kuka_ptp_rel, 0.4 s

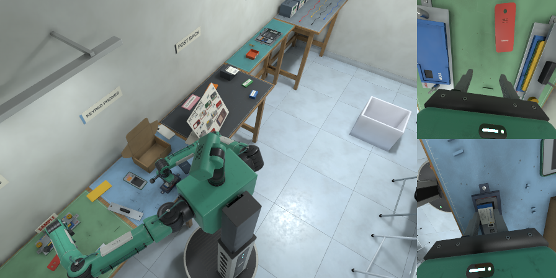R joints 58 7 -84 98 59 -96 -17, 442 94 49, -1 -1 -100, 96 26 -1, 34. L joints 87 88 -110 81 -89 68 96, 444 724 84, -1 5 -100, 98 21 0, 63. Torso joints 735. Base. Camera -413 391 1622, 49 -37 -79, -62 -78 -2

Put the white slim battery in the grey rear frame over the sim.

R: PTP_REL {A1 -0.04, A2 0.05, A3 0.04, A4 0.10, A5 -0.04, A6 -0.04, A7 0.02}
R: GRIP(31.6)
L: PTP_REL {A1 0.47, A2 -7.24, A3 -8.27, A4 -23.25, A5 16.02, A6 -2.86, A7 -8.69}
